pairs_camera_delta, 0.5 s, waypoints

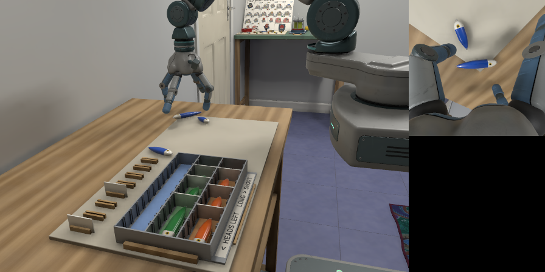R -55 -101 1049, 2 93 37, -91 -13 39, 110, tips 0 -64 158, 124 0 138, 0 64 157, -124 0 139. Base. Camera 370, -4 -92 -39

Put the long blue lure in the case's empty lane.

position x=+4 y=-2 z=+5 rotation rx=-3.1 ry=-29.6 rz=-12.4 grip=+1 thumb thumb_x=+0 thumb_y=+0 thumb_z=+0 index index_x=+0 index_y=+0 index_z=+0 middle middle_x=+0 middle_y=+1 middle_z=+0 ring ring_x=+0 ring_y=+0 ring_z=+0 | base forward=+0 left=+0 turn_left=+0.0
